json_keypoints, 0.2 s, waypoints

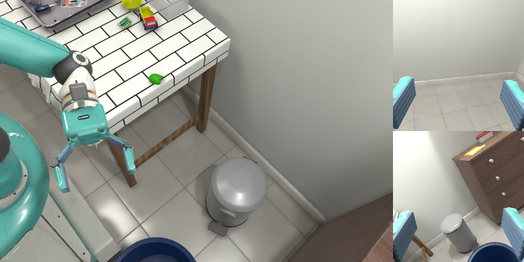R 504 -78 985, 36 93 -7, 83 -36 -42, 96. L 370 349 1117, 93 -37 -7, -36 -93 12, 96. Camera 578 347 1600, -32 34 -88, 66 75 5
{"right": {"points": [460.5, -189.3, 992.9, 456.0, -57.1, 1009.2, 552.5, -98.6, 959.9]}, "left": {"points": [259.0, 392.6, 1125.5, 349.7, 294.9, 1123.8, 391.0, 402.5, 1110.2]}}

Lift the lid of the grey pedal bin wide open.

{"right": {"points": [460.3, -189.5, 977.1, 455.7, -57.3, 993.4, 552.2, -98.8, 944.1]}, "left": {"points": [259.4, 392.5, 1110.2, 350.2, 294.9, 1108.5, 391.5, 402.5, 1095.0]}}
